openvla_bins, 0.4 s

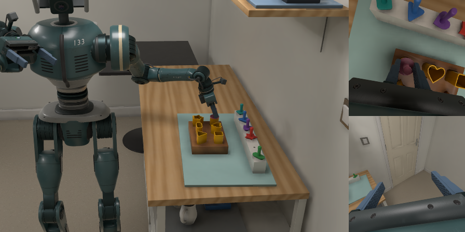R -410 -164 1303, 78 54 -32, -47 16 -86, 110. L 189 -12 1990, 33 82 46, 10 46 -89, 30. Base. Camera 1797, 2 -89 -45

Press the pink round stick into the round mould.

128 128 128 128 128 128 255 129 113 121 128 128 128 69 128 128 128
